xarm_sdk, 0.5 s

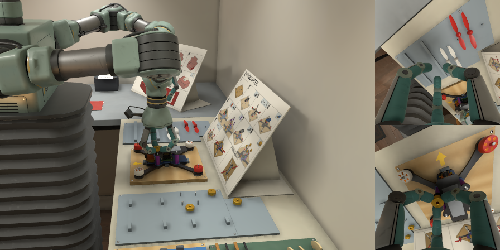R 410 -28 62, -1 0 -100, 75 66 0, 18, tips 0 -17 131, 15 8 131, -15 7 131. L 448 304 130, 0 0 -100, 100 -5 0, 25, tips 0 21 147, 18 -10 147, -18 -10 146. Base. Camera 364 -1097 572, 12 92 -37, 99 -12 2
right.set_servo_cartesian([409.5, -28.2, 62.2, -179.8, -0.3, 131.0])
right.set_gripper_position(105)
right.move_thumb(0.0, -16.7, 131.4)
right.move_index(15.1, 7.8, 131.2)
right.move_middle(-14.7, 7.3, 131.3)
left.set_servo_cartesian([448.1, 304.1, 130.5, 179.8, -0.1, 87.2])
left.set_gripper_position(152)
left.move_thumb(0.0, 20.8, 146.8)
left.move_index(17.8, -10.4, 146.7)
left.move_middle(-17.8, -10.4, 146.3)
base.move(0.0, 0.0, 0.0)

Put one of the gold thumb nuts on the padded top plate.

right.set_servo_cartesian([409.4, -28.1, 56.5, -179.9, -0.3, 131.1])
right.set_gripper_position(17)
right.move_thumb(0.0, -12.3, 129.0)
right.move_index(6.0, 4.2, 126.2)
right.move_middle(-5.6, 2.9, 125.4)
left.set_servo_cartesian([448.0, 304.3, 130.4, 179.8, -0.2, 87.2])
left.set_gripper_position(153)
left.move_thumb(0.0, 20.5, 146.6)
left.move_index(18.3, -10.0, 146.0)
left.move_middle(-18.0, -10.3, 146.2)
base.move(0.1, 0.0, 0.0)
